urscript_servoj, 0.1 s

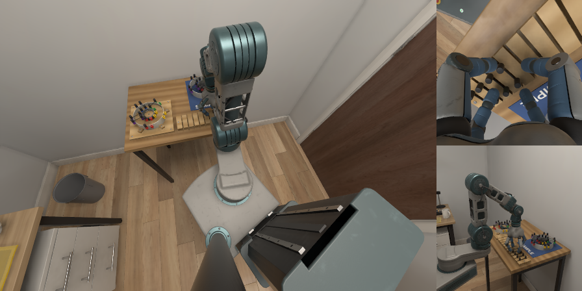R joints 28 -9 -8 142 3 46 2, 421 -165 40, -1 -3 -100, 92 -39 0, 58, tips 0 -38 158, 38 0 158, 0 39 157, -38 0 158. Torso joints 511. Base. Camera -9 126 651, 37 -27 -89, -59 -81 0
servoj([0.4888, -0.1568, -0.1314, 2.4756, 0.0474, 0.7969, 0.0342])
rq_move(162)
set_thumb([0.000, -0.038, 0.158])
set_index([0.038, 0.000, 0.158])
set_middle([0.000, 0.039, 0.157])
set_ring([-0.038, 0.000, 0.158])
set_torso([0.511])
set_base([0.000, 0.000, 0.0000])

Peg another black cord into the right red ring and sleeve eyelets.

servoj([0.4881, -0.1549, -0.1035, 2.4914, 0.0450, 0.7518, 0.0364])
set_index([0.038, 0.000, 0.157])
